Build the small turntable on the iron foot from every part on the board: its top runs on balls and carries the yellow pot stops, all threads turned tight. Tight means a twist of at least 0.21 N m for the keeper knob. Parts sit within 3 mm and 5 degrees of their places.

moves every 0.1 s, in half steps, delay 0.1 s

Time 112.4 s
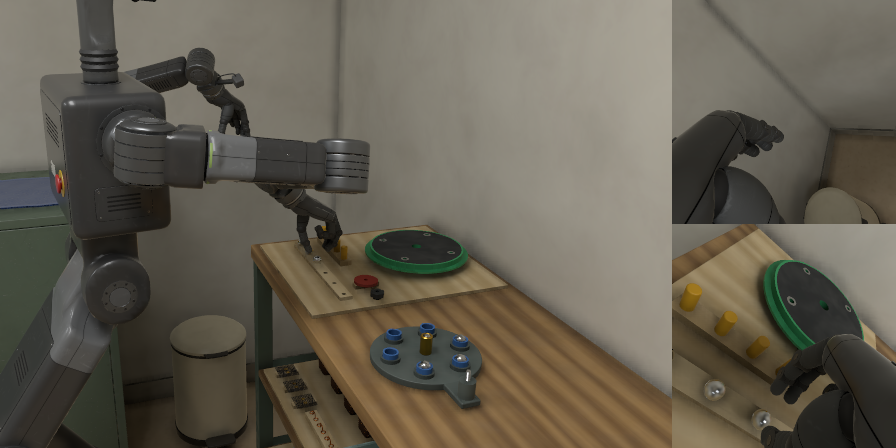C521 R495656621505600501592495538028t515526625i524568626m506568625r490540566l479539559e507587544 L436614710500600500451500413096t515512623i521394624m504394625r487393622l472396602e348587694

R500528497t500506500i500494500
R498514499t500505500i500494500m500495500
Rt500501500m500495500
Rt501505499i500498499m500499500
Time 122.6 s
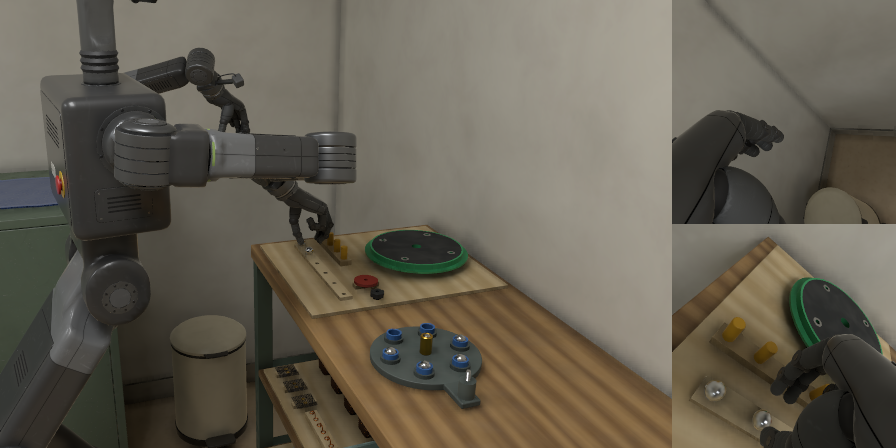C521 R490656635505600502593495537028t515525625i523568626m506568626r490540566l479539560e502587557 L436614710500600500451500413096t515512623i521394624m504394625r487393622l472396602e348587694

R498528496i500494500m500494500
R500514497t500503499
Rt500505498i500497499m500498499r500500499l500500499
R500502497t501508497i500497498m500498498r500500497l500500497
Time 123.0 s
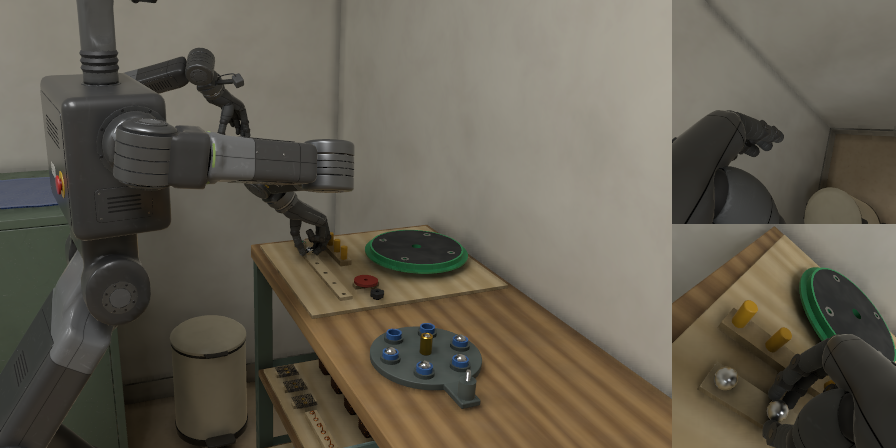C521 R490662634505600502593495537016t515531625i523562626m506562626r490540566l479539560e501590558 L436614710500600500451500413096t515512623i521394624m504394625r487393622l472396602e348587694

Rt501507498l501500497
Ri499496499m500497499r500500497
Rr500500497l501501497
hold
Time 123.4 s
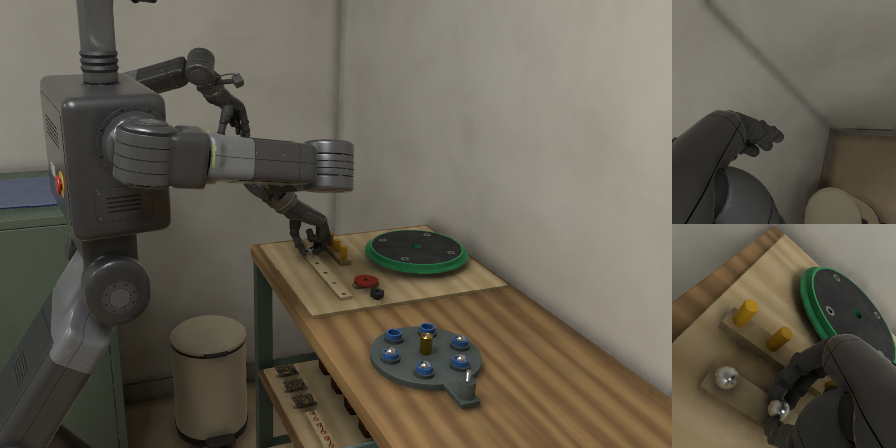C521 R490663634505600502593495537014t515533624i524562625m506561624r490540563l479539557e501590558 L436614710500600500451500413096t515512623i521394624m504394625r487393622l472396602e348587694

R501490498t501506499r500500497l500500498
R500472497r500501498l500501498
R504448493
R511428481
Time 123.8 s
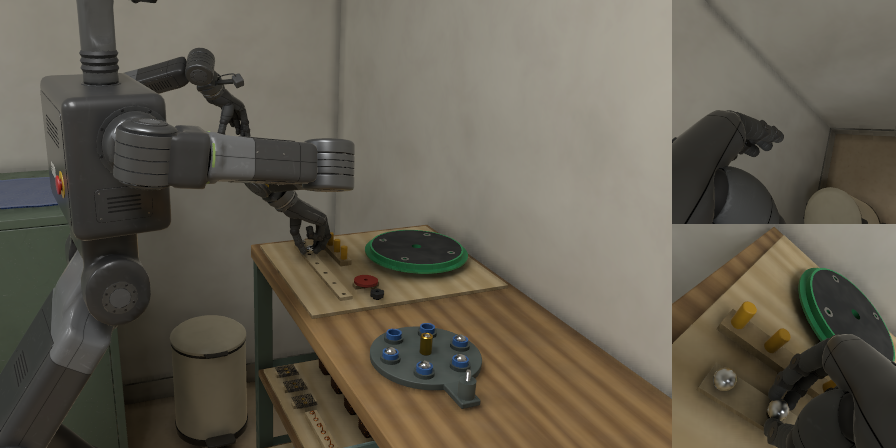C521 R490661634505600502593495537014t515533624i523562625m506561625r490540559l479540554e501589558 L436614710500600500451500413096t515512623i521394624m504394625r487393622l472396602e348587694

R526430459500502500500r500501499l500501499
R542446434500506500500
R554470413499512502500
R563484402499514502500r499501499
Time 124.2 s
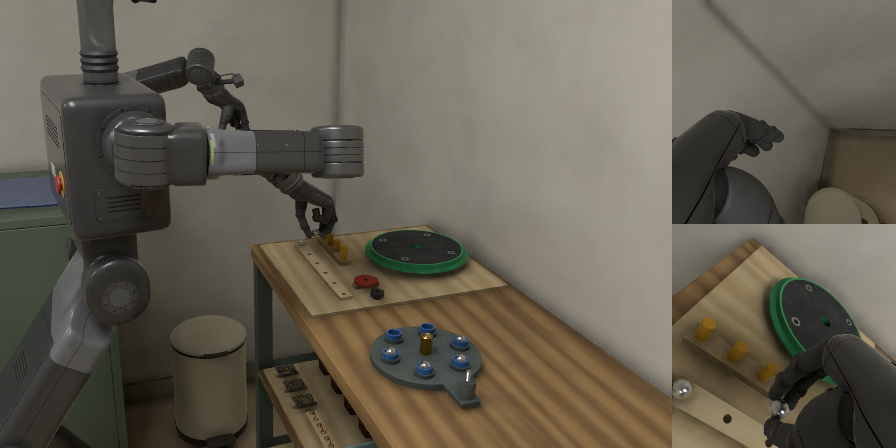C521 R495648627505600502593495536014t515533624i523562625m506561625r490541558l478541552e506581549 L436614710500600500451500413096t515512623i521394624m504394625r487393622l472396602e348587694

R563494402500514503500
R563496402500512503500
R563498402499512502500
R563498402499514502500
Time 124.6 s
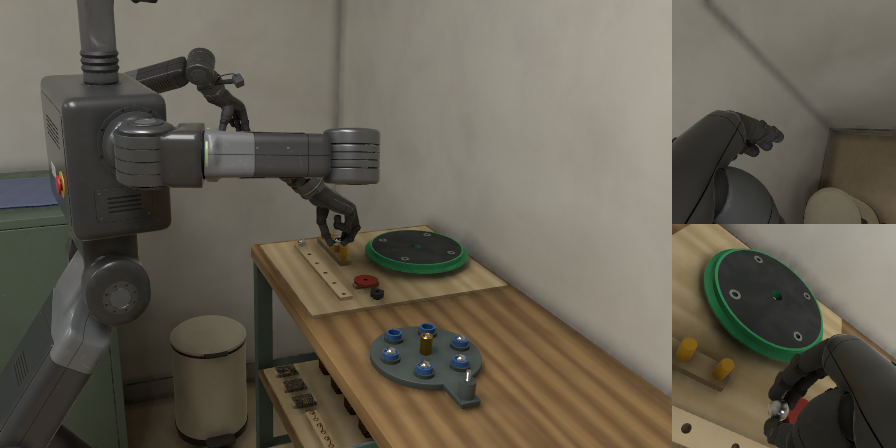C521 R508646608503600501596496527014t515533624i523562625m506561625r490542557l478541552e511578529 L436614710500600500451500413096t515512623i521394624m504394625r487393622l472396602e348587694

R563498402500514500500
R562500403500514500500
R563502402499512502500
R563502402499512502500
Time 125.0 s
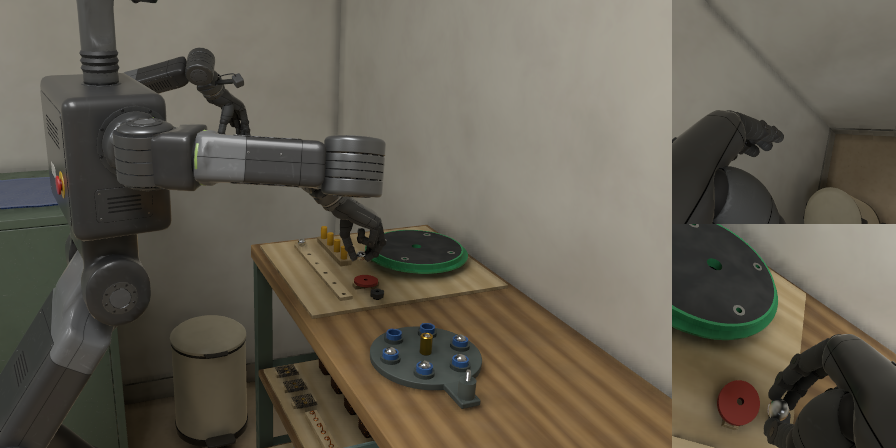C521 R520647588503600501598497517014t515533624i523562625m506561625r489542557l478541552e510577509 L436614710500600500451500413096t515512623i521394624m504394625r487393622l472396602e348587694

R563502402499514502500
R562504400499514502500
R563506402500514500500
R562506403500512500500
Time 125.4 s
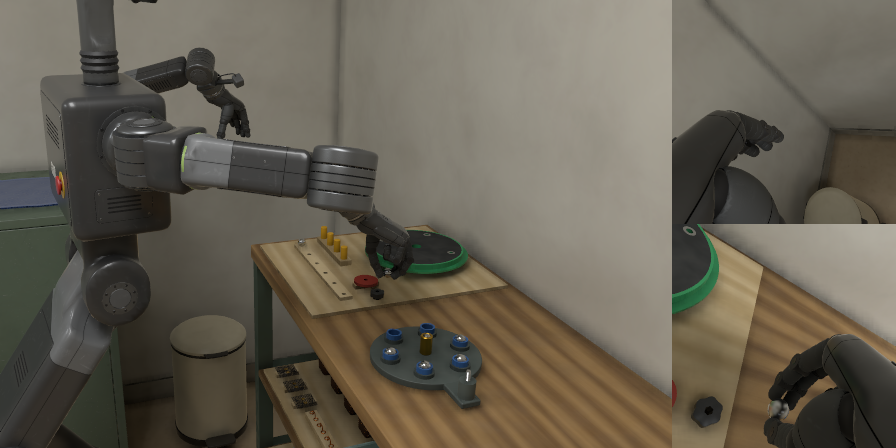C521 R533647569501600500600499508014t515533624i523562625m506561625r489542557l478541552e506576490 L436614710500600500451500413096t515512623i521394624m504394625r487393622l472396602e348587694

R559506406500514500500
R553506417499514502500
R545504430499514502500
R535504448499512502500
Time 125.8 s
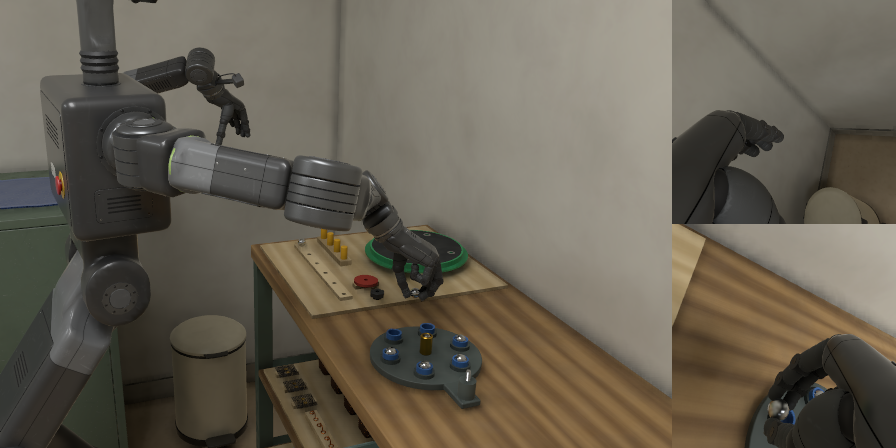C521 R544649550501600500600499499014t515533624i523562625m506561625r489542557l478541552e499577477 L436614709500600500451500413096t515512623i521394624m504394625r487393622l472396602e348587694

R522502467500510500500
hold
R501498496
hold
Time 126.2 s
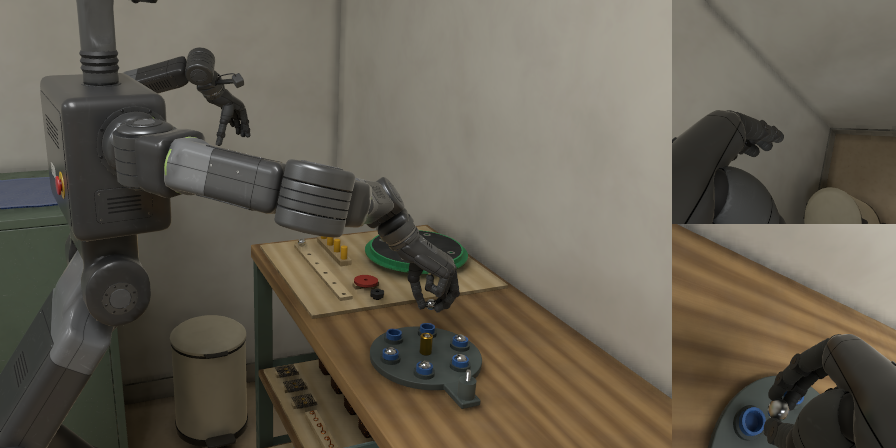C521 R549650542500600500600500492014t515533624i523562625m506561625r489542557l478541552e497577474 L436614709500600500451500413096t515512623i521394624m504394625r487393622l472396602e348587694

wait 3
R500498503
hold
hold
R500500500
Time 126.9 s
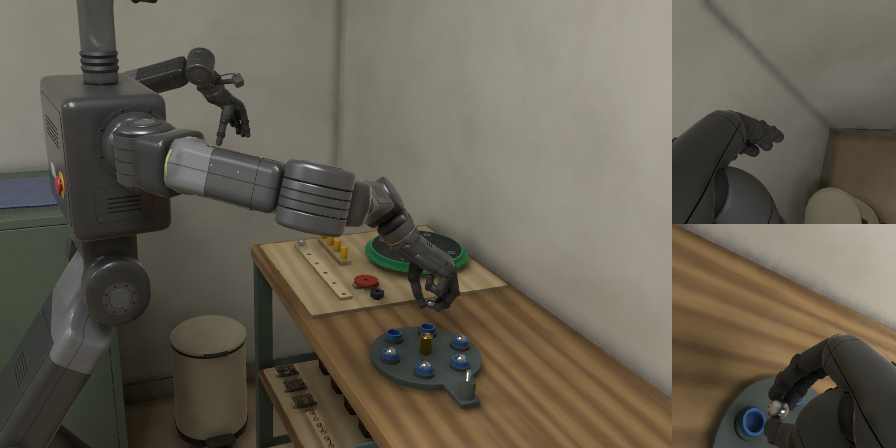C521 R550650543500600499600500492014t515533624i523562625m506561625r489542557l478541552e497577474 L436614709500600500451500413096t515512623i521394624m504394625r487393622l472396602e348587694

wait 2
R498510499e502494501
R497524497
R497534497
R496536499
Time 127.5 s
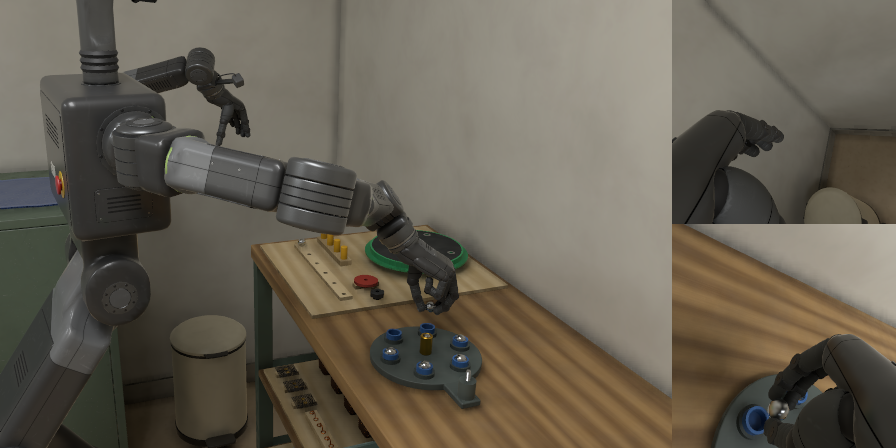C521 R549652543500600499600500492014t515533624i523562625m506561625r489542557l478541552e497577475 L436614709500600500451500413096t515512623i521394624m504394625r487393622l472396602e348587694

R497528497
R498520499t501505499m500499500
R500510500502500501500t500502500i500499500
R500504500t500499500i500501500m500501500
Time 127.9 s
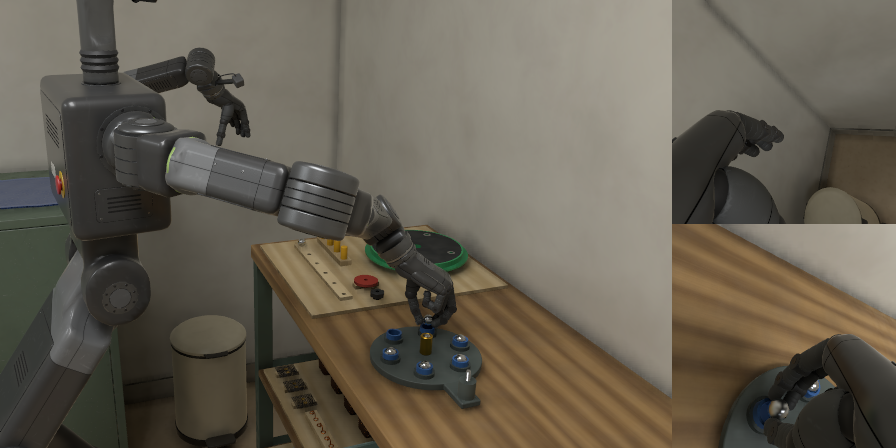C521 R549658542500600499600500492014t515533624i523562625m506561625r489542557l478541552e498579476 L436614709500600500451500413096t515512623i521394624m504394625r487393622l472396602e348587694

Rt500499500i500501500m500501500
Rt500498500i500502500m500502500
Rt500498500i500503500m500503500
Rt500498500m500503500
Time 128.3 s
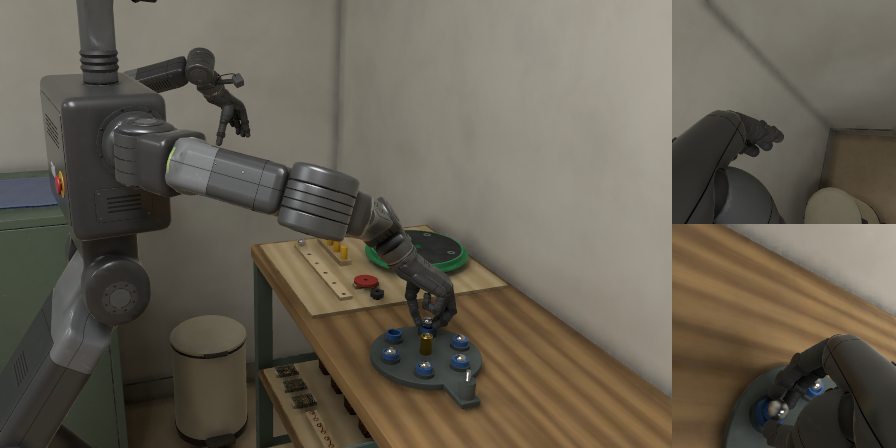C521 R549659542500600500600500492017t515531625i524563626m506562625r489542557l478541552e498579476 L436614709500600500451500413096t515512623i521394624m504394625r487393622l472396602e348587694

hold
Rt500499500r500500502l500500502
R500494500l500498504
R499476502t500499500r501497504l500499503
R495456506r501497504l501498503
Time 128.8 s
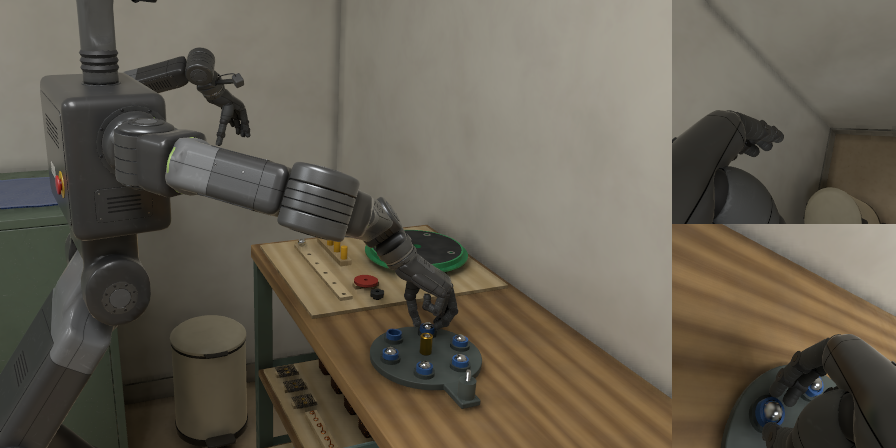C521 R549659542500600500600500492022t515529625i524566626m506565625r490542559l478541554e498579476 L436614709500600500451500413096t515512623i521394624m504394625r487393622l472396602e348587694

R485442521l501499504
R473444542500498500500t501497500i500502500m500503501r500500502l501499503
R458460569500494500500r500500502
R446480590498488499500l500500501
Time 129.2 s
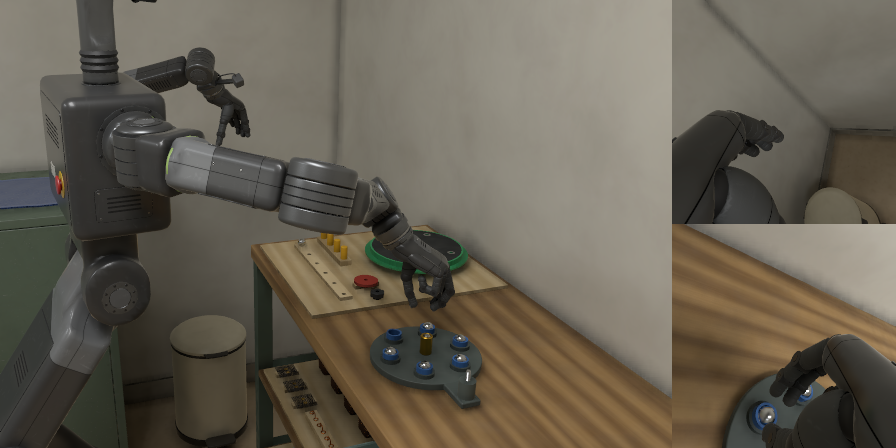C521 R546649547500600500600500493023t515528625i524566626m506566625r491539563l479539558e498576476 L436614709500600500451500413096t515512623i521394624m504394625r487393622l472396602e348587694

R440494598498486499500t500499500m500501500r500501501e537494572
R438496600501486498500r500501501
R440498598501486498500
R440500598501486498500r499501501
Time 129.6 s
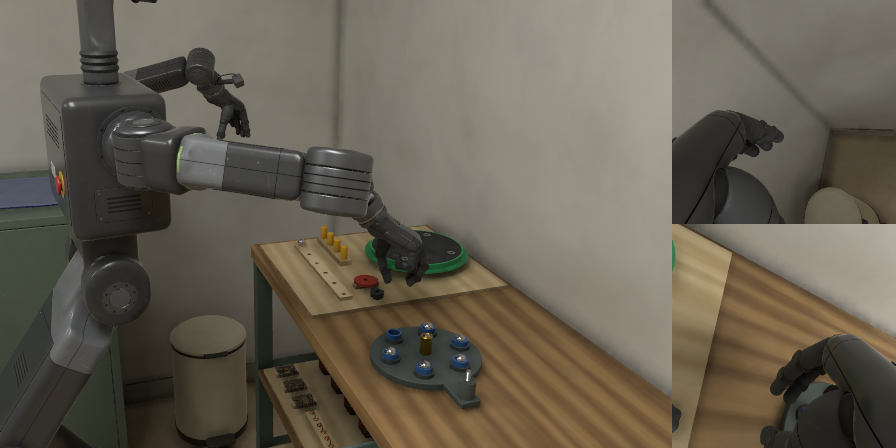C521 R535646566501600500600499501028t515526625i524568626m506568626r491540565l479539559e505575489 L436614710500600500451500413096t515512623i521394624m504394625r487393622l472396602e348587694

R440502598500486500500
R438504600500486500500
R441504596501486498500
R440504598501486498500
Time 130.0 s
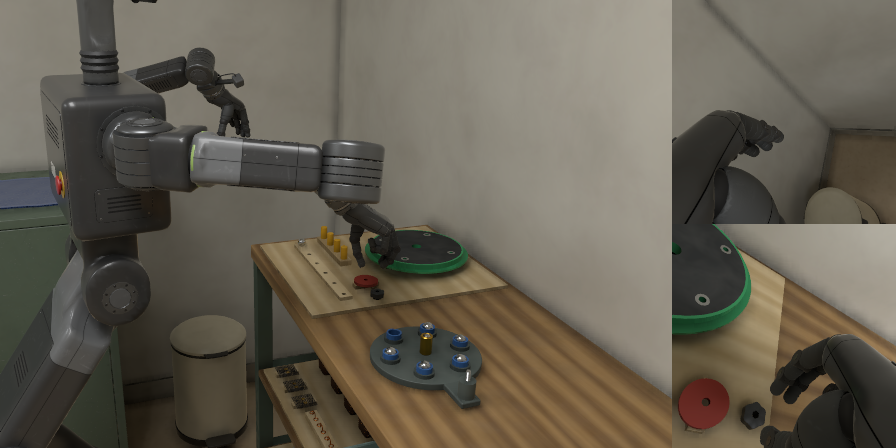C521 R523647586502600500599498511028t515525625i524568626m506568626r490540566l479539559e510577508 L436614710500600500451500413096t515512623i521394624m504394625r487393622l472396602e348587694

R439504595501486498500
R438506597501486498500
R439506595501486498500
R439506595500486500500
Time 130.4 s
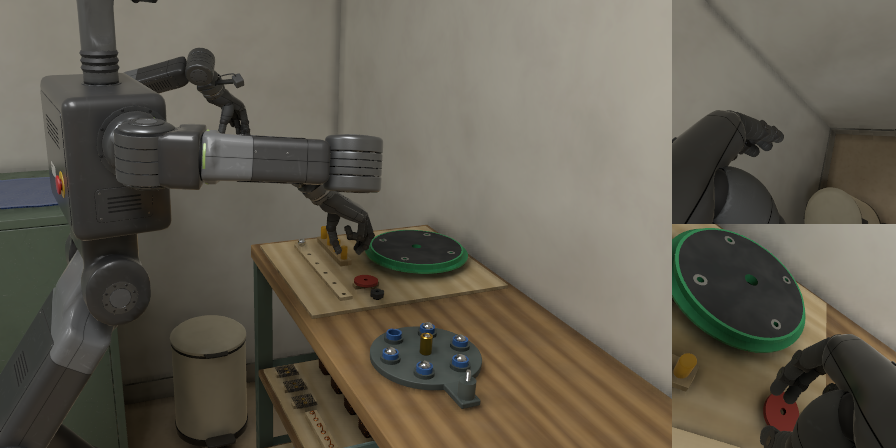C521 R511648606503600500598497521028t515525625i524568626m506568626r490540566l479539559e511580528 L436614710500600500451500413096t515512623i521394624m504394625r487393622l472396602e348587694

R439506595500486500500
R441506596501486498500
R442504595501486498500
R442504592501486498500
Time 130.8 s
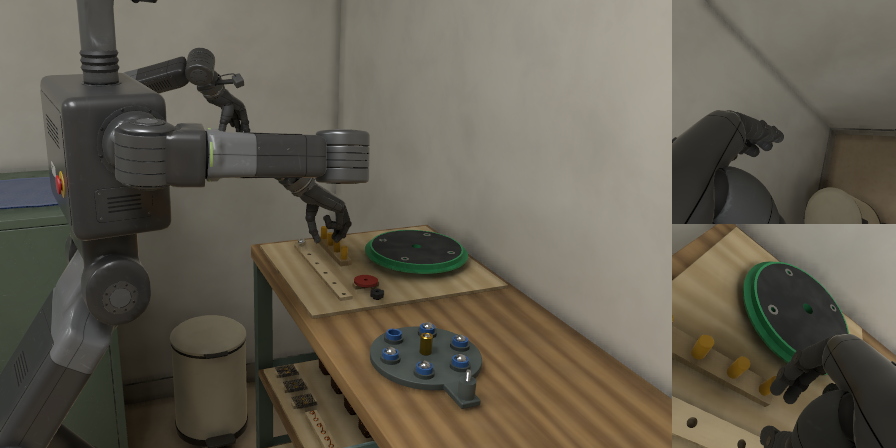C521 R499650626503600500595497530028t515525625i524568626m506568626r490540566l479539559e506582548 L436614710500600500451500413096t515512623i521394624m504394625r487393622l472396602e348587694

R448504582501486498500
R455504570501486498500
R465502552503486500500e471520541
R476502535503488500500e481530520
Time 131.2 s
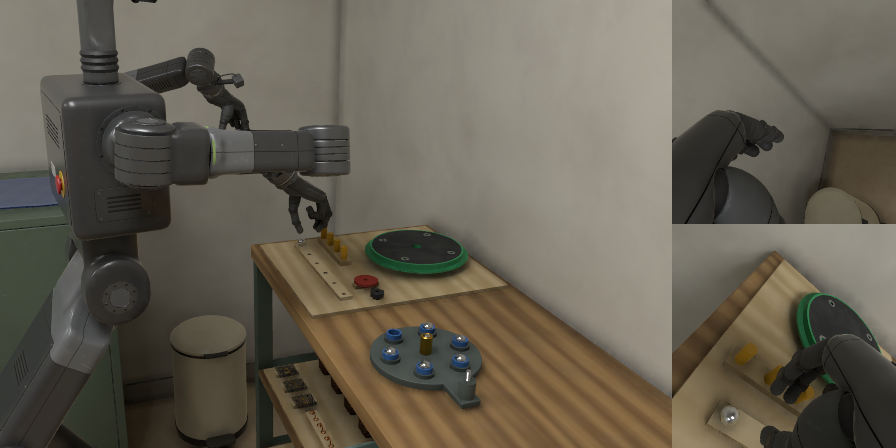C521 R489651644504600501592496539028t515525625i524568626m506568626r490540566l479539559e498584564 L436614710500600500451500413096t515512623i521394624m504394625r487393622l472396602e348587694

R490500515501492498500e490520510
R497498503e495506506
Re499502502
hold
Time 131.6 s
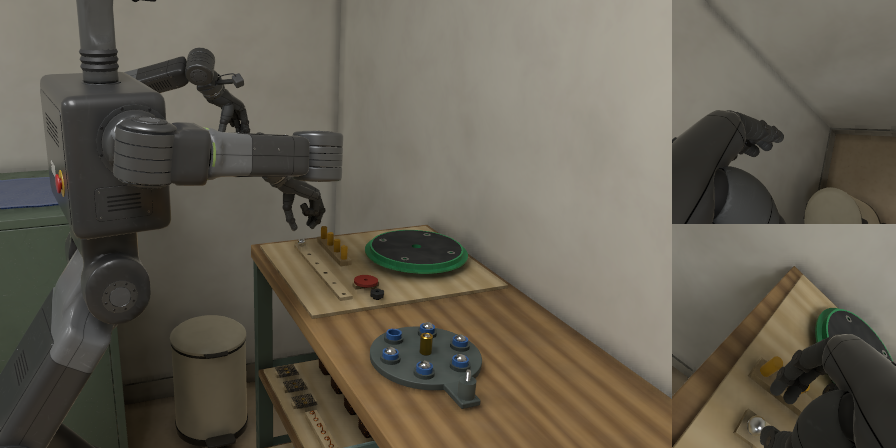C521 R486652649505600501589495545028t515525625i524568626m506568626r490540566l479539559e496588567 L436614710500600500451500413096t515512623i521394624m504394625r487393622l472396602e348587694

hold
R499508494e498514499
R498522490e498538490
R499536489e495556488
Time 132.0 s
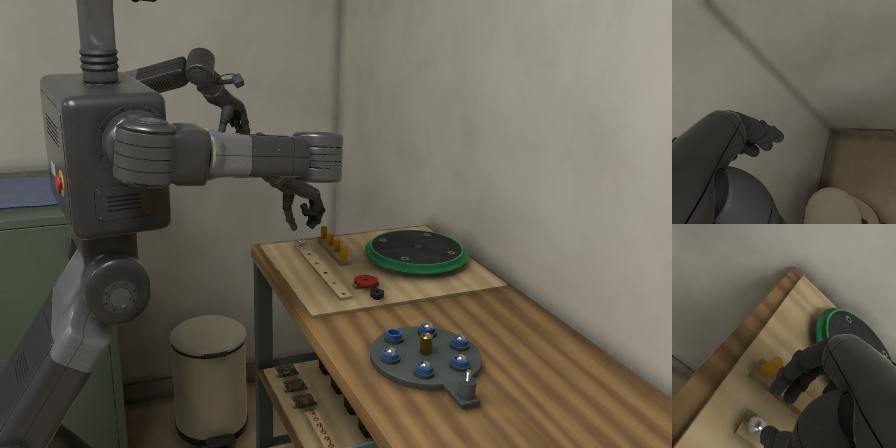C521 R485652649505600501589495545028t515525625i524568626m506568626r490540566l479539559e496589566 L436614710500600500451500413096t515512623i521394624m504394625r487393622l472396602e348587694

R499544492t500502500i500498500m500498500e490558490
R498540496t500506500i500494500m500494500e488552493
R500530497e488540495
R500518497t500505500i500494500m500494500e493524496
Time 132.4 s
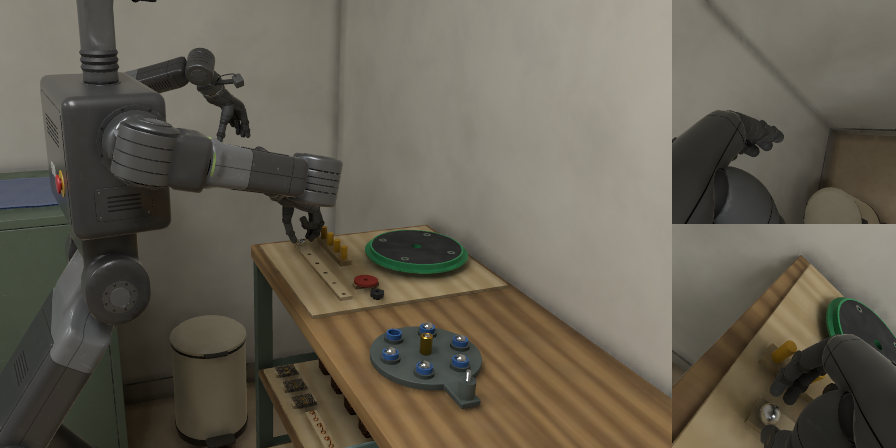C521 R485660647505600501589495545023t515528625i524566626m506566626r490540566l479539559e494600564 L436614710500600500451500413096t515512623i521394624m504394625r487393622l472396602e348587694

Ri500498500m500498500
Rt500504499i500498499m500498499r500500499
Rt501507498i499497499m500497498r500500497l501500497
hold
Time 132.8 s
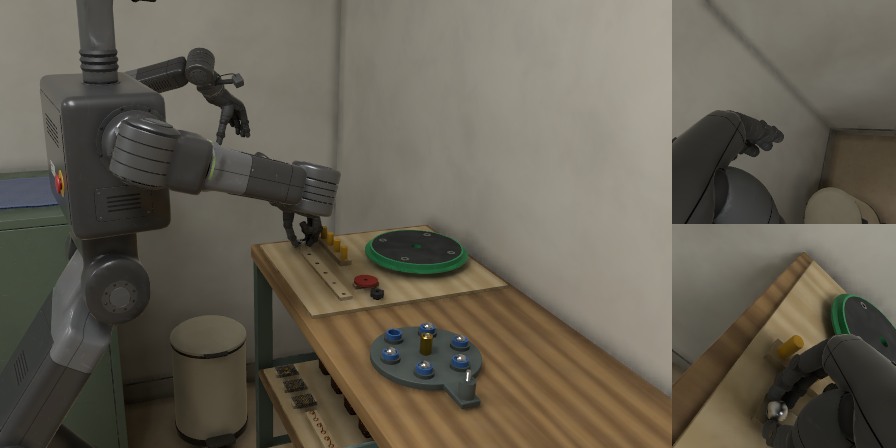C521 R485662647505600502589495544016t515531625i524562626m507563626r490540566l479539559e494603563 L436614710500600500451500413096t515512623i521394624m504394625r487393622l472396602e348587694

Rt501507498i499494499m499494498r500500497
Rr500500497l501500497
R500494497
R500478497r500500497
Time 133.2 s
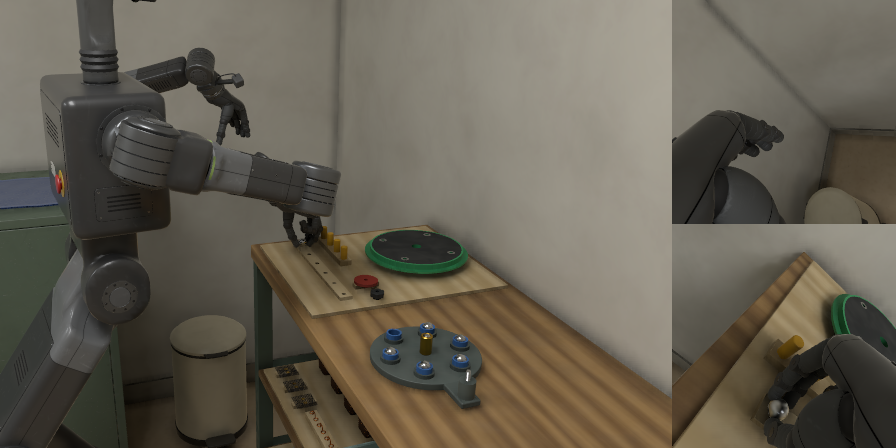C521 R485662647505600502589495544014t515533624i524561626m506562626r490540562l479539556e494603563 L436614710500600500451500413096t515512623i521394624m504394625r487393622l472396602e348587694

R499456494l500501498
R506432484t501505499m500499500r500501498
R515426466502502501500
R531442435502508501500r500502499l500501499
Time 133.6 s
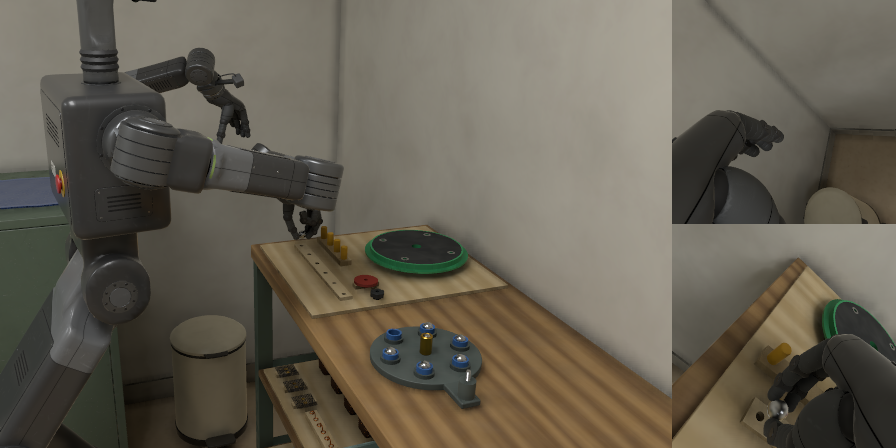C521 R486655646505600502589495545013t515532624i524561626m506559625r490540559l479540553e496599563 L436614710500600500451500413096t515512623i521394624m504394625r487393622l472396602e348587694

R543466411500512500500t501507498e542488428
R550482396499514502500i499495498e540496414
R551492394499514502500e535498407
R551496394499516502500m500498499r500500499
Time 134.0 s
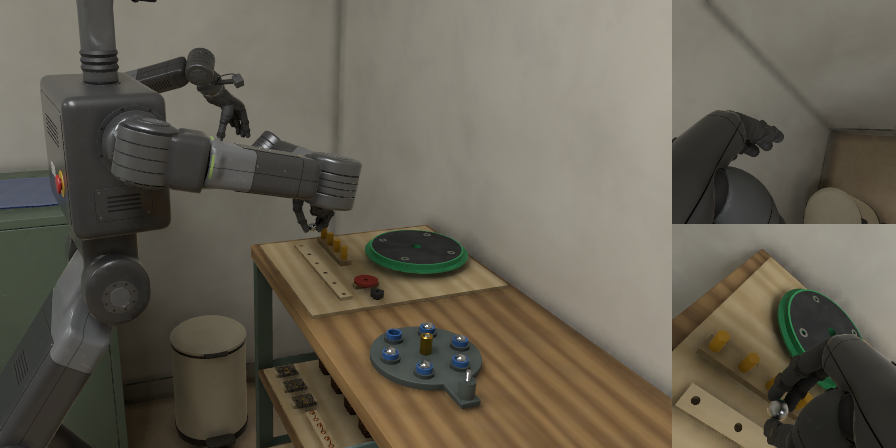C521 R493647631504600502592495538013t515532624i524561626m506560625r490542558l478541552e504595549 L436614710500600500451500413096t515512623i521394624m504394625r487393622l472396602e348587694

R548498395499516502500
R548496395499514502500
R550496393499514502500
R550496393499514502500
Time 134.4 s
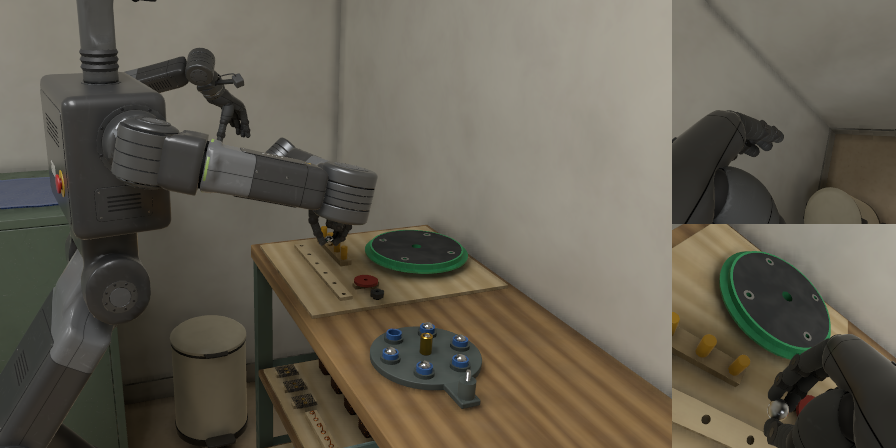C521 R503647610503600501596496528013t515532624i524561626m506560625r490542557l478541552e509594529 L436614710500600500451500413096t515512623i521394624m504394625r487393622l472396602e348587694

R548498395499516502500
R547500393499516502500
R547502393499514502500
R545502392499514502500
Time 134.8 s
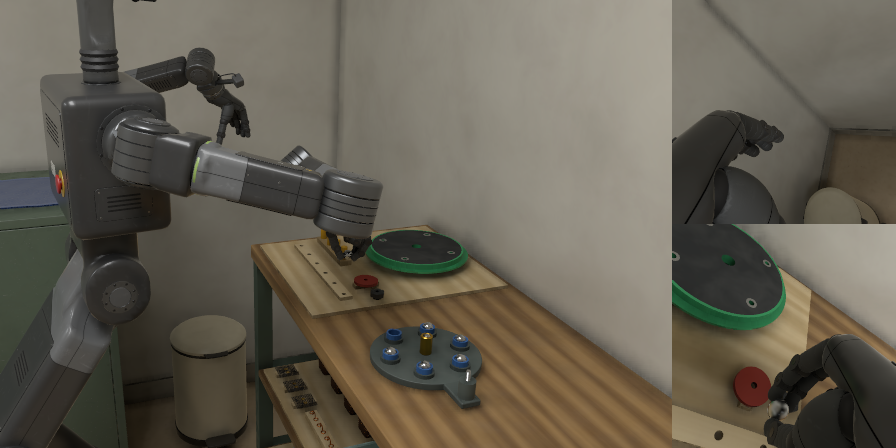C521 R513646588503600500598497518013t515532624i524561626m506560625r490542557l478541552e509591507 L436614710500600500451500413096t515512623i521394624m504394625r487393622l472396602e348587694

R545502392500514500500
R545504392500516500500
R545504392499516502500
R544506391499516502500
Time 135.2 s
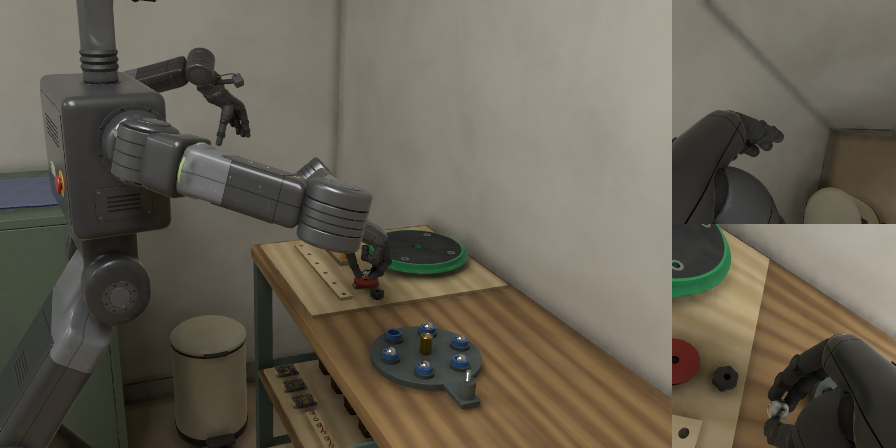C521 R522647567502600500600498508013t515532624i524561626m506560625r490542557l478541552e503588486 L436614710500600500451500413096t515512623i521394624m504394625r487393622l472396602e348586694

R540506395499514502500
R534506406500514500500
R531506419500514500500
R523506438502514501500
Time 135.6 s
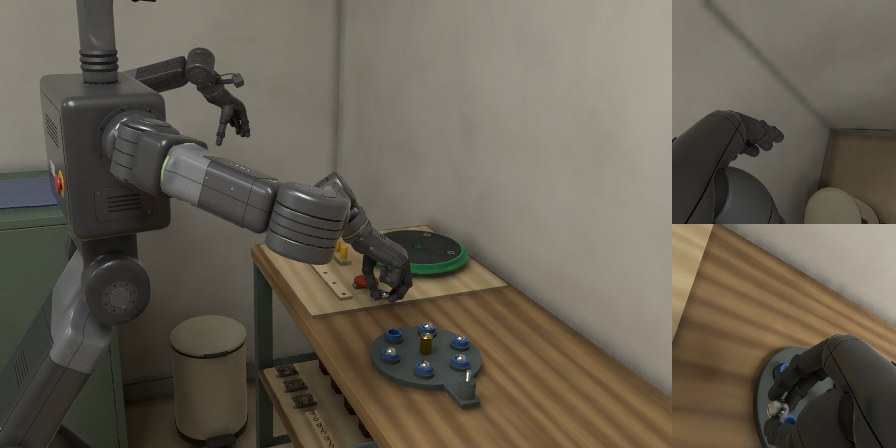C521 R530649546501600500600499498013t515532624i524561626m506560625r490542557l478541552e493585469 L436614709500600500451500413096t515512623i521394624m504394625r487393622l472396602e348586694

R517504454499514502500
R509500476
hold
hold
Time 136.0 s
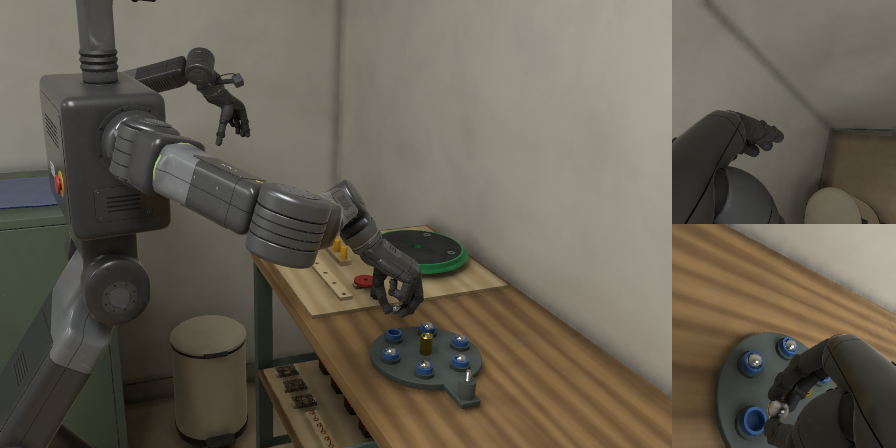C521 R533650536500600499599500489013t515532624i524561626m506560625r490542557l478541552e489583464 L436614709500600500451500413096t515512623i521394624m504394625r487393622l472396602e348586694

hold
R498512499
R498526499
R498536499502500501500
R500534500
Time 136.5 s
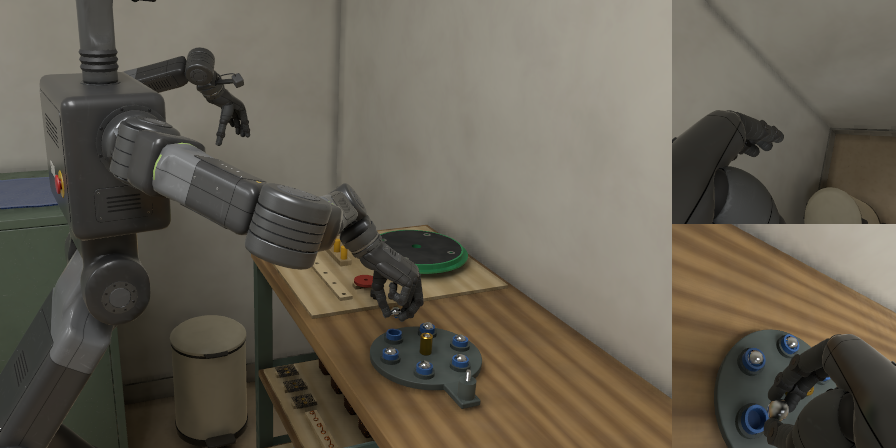C521 R533652536500600499599500489013t515532624i524561626m506560625r490542557l478541552e489584464 L436614709500600500451500413096t515512623i521394624m504394625r487393622l472396602e348587694

R497528500
R500520500t501505499i499496499m500499500
R500512500t500502500i500498500m500499500
Rt500499500i500501500m500501500
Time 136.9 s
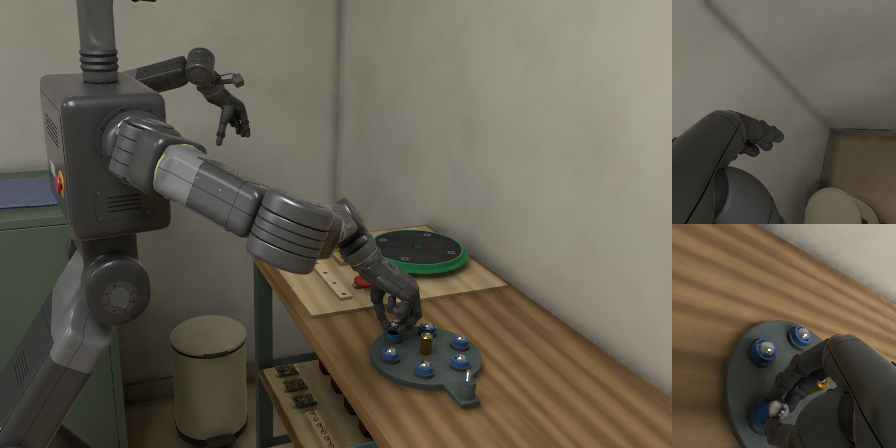C521 R533658536500600500599500489013t515532624i524561626m506560625r490542557l478541552e489586465 L436614709500600500451500413096t515512623i521394624m504394625r487393622l472396602e348587694

Rt500499500i500501500m500502500
Rt500498500i500502500m500503500
Rt500498500i500503500m500503500
Rt500497500m500504501
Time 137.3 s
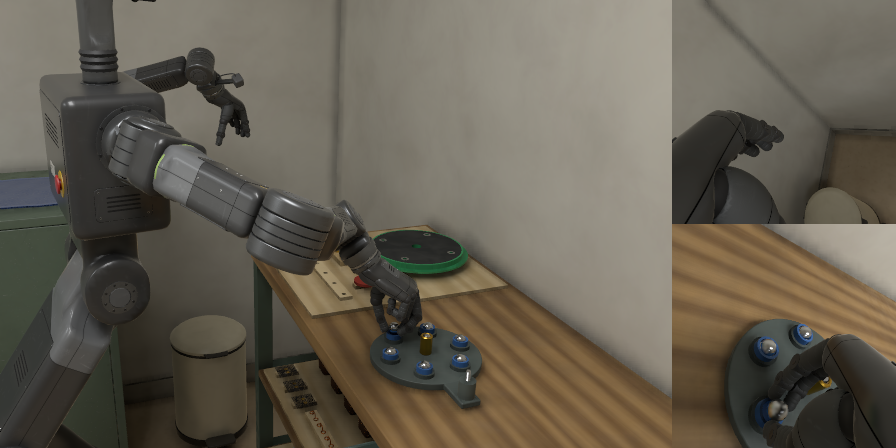C521 R533659536500600500599500489017t515530624i524563626m506561625r490542557l478541552e489586465 L436614709500600500451500413096t515512623i521394624m504394625r487393622l472396602e348587694

Rt500499500
Ri500501500m500503501
Rm500503501
Rm500503500
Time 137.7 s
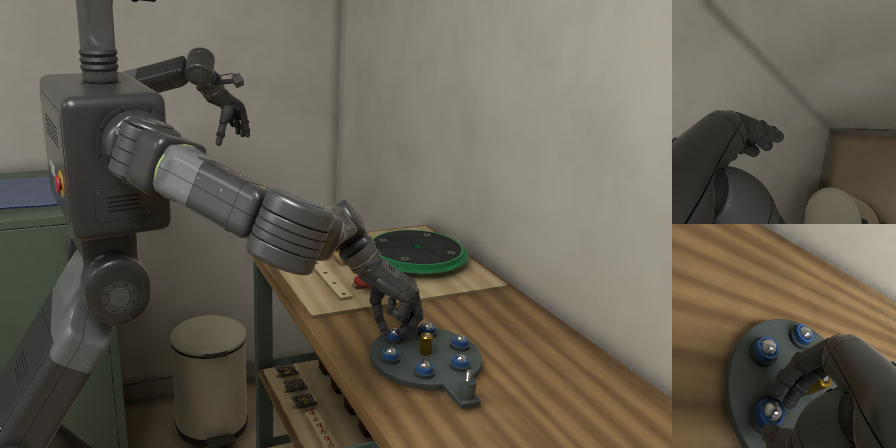C521 R533659536500600500599500489021t514528624i524565626m506563625r490542557l478541552e489586465 L436614709500600500451500413096t515512623i521394624m504394625r487393622l472396602e348587694

Rr500500502l500499502
R500496500 L504498498
R500482500t500499500r500499506l500499505 L518502491
R502464501m501500500 L537504484
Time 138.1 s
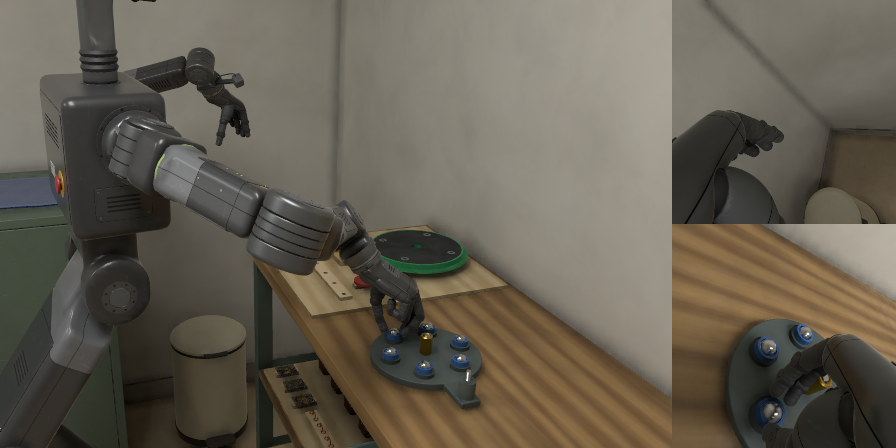C521 R533659536500600500599500489022t515528624i524566626m506566625r490542559l478540554e489586465 L436614709500600500451500413096t515512623i521394624m504394625r487393622l472396602e348587694

R508448515r500500503l501499504 L559508476497506497500
R517442532t501498500i500502499m500502500r500500502 L576508467494512495500
R528454560504492501500t501492500i500508499m500507500r500500502 L592512462492514494500
R540474580509484502500t500487500i500513500m500513500l500500501 L601514456495514493500
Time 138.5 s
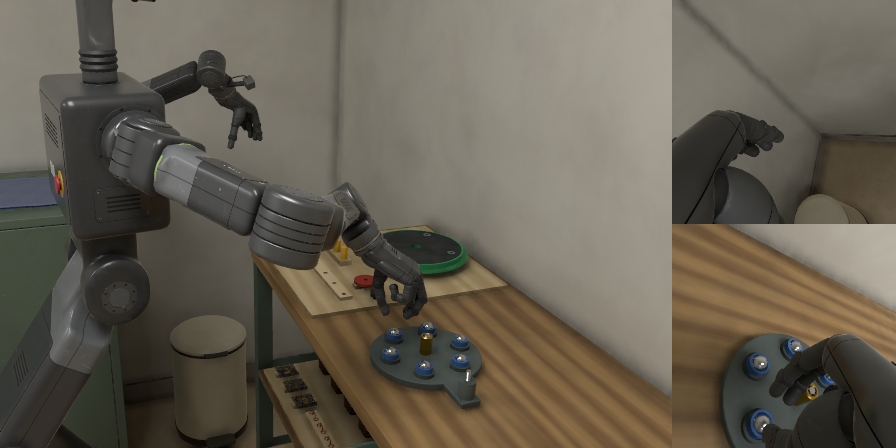C521 R534650539500600500599500489024t515527624i524566626m506567625r490541564l479539558e490584466 L447615705502600498448499415096t515512623i521394624m504394625r487393622l472396602e361598696

R546492592512480502500t500484500i500517500m500516500r500499501e541504557 L607514456495514493500
R549498598512480502500t500483500i500517500m500517500r500499501 L608514454494514492500
R547504596512480502500t500484500i500516500m500515500 L604514456494514492500
R546506595513480503500m500510500 L602514455494514492500
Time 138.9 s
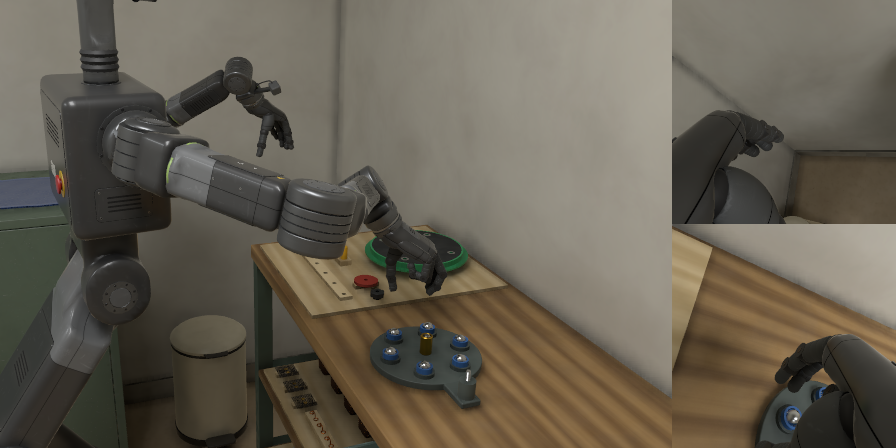C521 R543647557498600506600502502059t515510625i524584625m506584625r490540566l479539559e498585477 L468618696505600493440498420096t515512623i521394624m504394625r487393622l472396602e382607694

R544506594514480501500 L602514455494514492500
R544506594513480500500 L604516453494514492500
R544508594513480500500 L601520454494514492500
R546510595513480500500 L599528455494514492500
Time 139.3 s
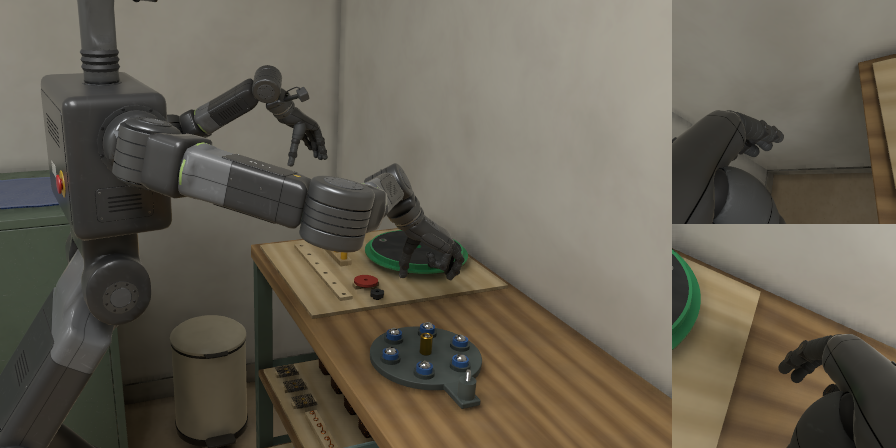C521 R553648576495599514599503516080t515500625i524594625m506594625r490540566l479539559e505588491 L489622686509599488432497427096t515512623i521394624m504394625r487393622l472396602e399611688

R547510594513480500500 L597536458495514491500
R544508591513480500500 L594544459495514491500
R540508583513480500500 L591552459492514491500
R533508569513480500500 L589560462492514491500e550510461
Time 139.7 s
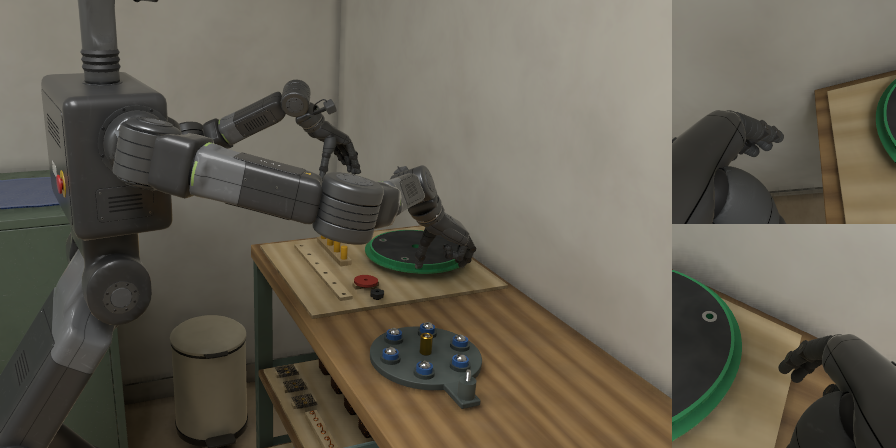C521 R562651596491597521595502530080t515499625i524594625m506594625r490540566l479539559e509591507 L510629677512598482425497434096t515512623i521394624m504394625r487393622l472396602e413613680

R526506553513480500500 L585568464494514492500
R518504538512482502500 L578570466494514492500
R510500519510488500500 L570564469494514492500
L560558474495512491500
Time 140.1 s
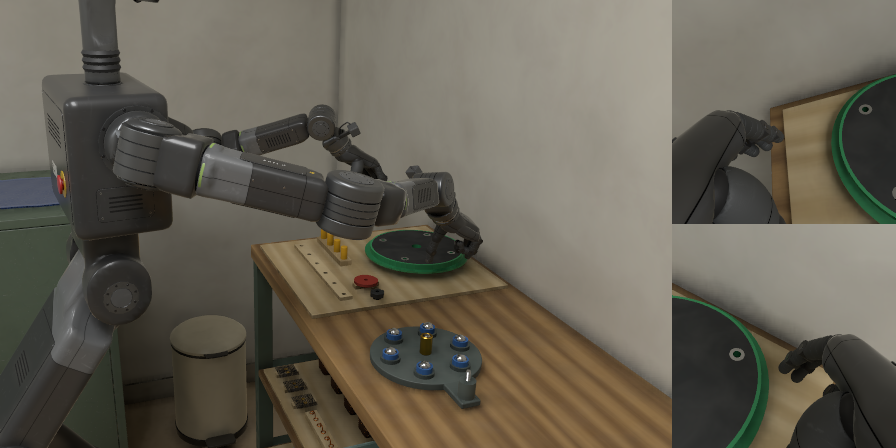C521 R568652608486595527590501543080t515499625i524594625m506594625r490540566l479539559e509594519 L528642669514596476418498443096t515512623i521394624m504394625r487393622l472396602e424615672

R498496499501500498500 L545546480495510491500
L530534486495508493500
L515518494495506496500
hold
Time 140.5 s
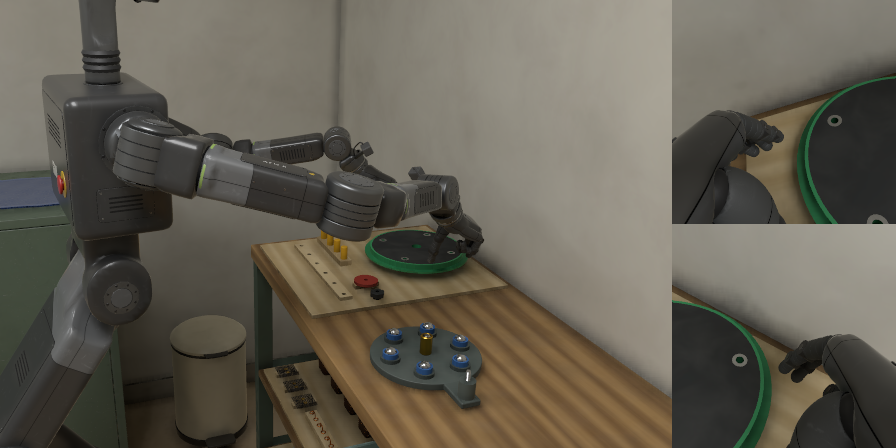C521 R569652609486595529589500545080t515499625i524594625m506594625r490540566l479539559e509595519 L538652664516594471414499450096t515512623i521394624m504394625r487393622l472396602e430616664

L497498503
hold
hold
hold
